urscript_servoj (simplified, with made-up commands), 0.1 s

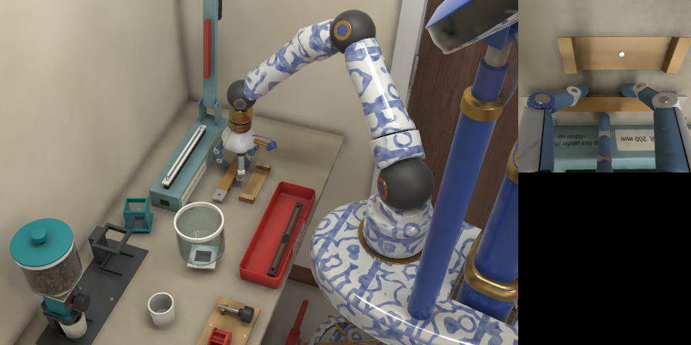R joints 43 51 43 103 -49 41 -46, 537 -89 806, 8 2 -100, 32 95 5, 53, tips 0 -35 147, 30 17 147, -30 17 147. Torso joints 515. Base. Camera -165 931 2022, 37 -60 -71, -85 -52 -1
servoj([0.7538, 0.8909, 0.7440, 1.8018, -0.8470, 0.7105, -0.8023])
rq_move(159)
set_thumb([0.000, -0.035, 0.147])
set_index([0.030, 0.017, 0.147])
set_middle([-0.030, 0.017, 0.147])
set_torso([0.515])
set_base([0.000, 0.000, 0.0000])

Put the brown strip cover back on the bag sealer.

servoj([0.7527, 0.8906, 0.7432, 1.8020, -0.8475, 0.7096, -0.8006])
rq_move(162)
set_thumb([0.000, -0.034, 0.146])
set_index([0.030, 0.018, 0.147])
set_middle([-0.026, 0.015, 0.148])
set_base([0.000, 0.000, 0.0001])
